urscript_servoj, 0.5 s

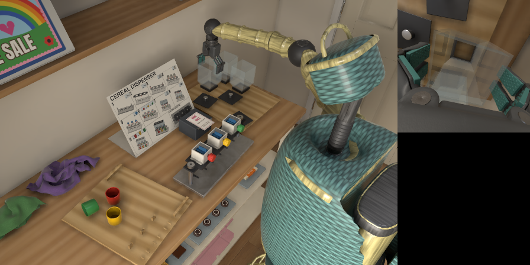R joints 95 40 76 51 100 84 -84, 967 -471 135, -1 1 -100, 100 9 -1, 112. Torso joints 692. Base. Camera -203 785 1229, 52 -53 -67, -69 -72 3
servoj([1.6501, 0.6917, 1.3276, 0.8977, 1.7466, 1.4653, -1.4732])
rq_move(0)
set_torso([0.692])
set_base([0.000, 0.000, 0.0000])

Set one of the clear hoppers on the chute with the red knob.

servoj([1.6492, 0.6967, 1.3268, 0.9084, 1.7419, 1.4531, -1.4672])
rq_move(91)
set_base([0.000, 0.000, -0.0003])
